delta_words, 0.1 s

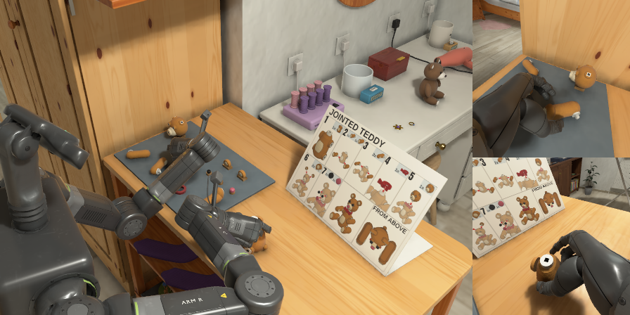R 45 949 938, 27 74 61, 91 0 -41, 41, tips 16 6 124, 16 80 126, 6 45 63, -10 42 56, -22 41 51. L -167 968 1324, 15 70 69, 98 0 -21, 49, tips 15 -15 124, 24 -79 125, 6 -79 125, -10 -40 66, -21 -39 60. Base. Camera 1028, 0 61 80, 100 1 0

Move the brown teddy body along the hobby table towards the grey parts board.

R right 0 open 6t499497500i499507500m500498507r500498505l501499504 L right 0 close 1t500500500i500500500m500500500r500500500l500500501 B500500500
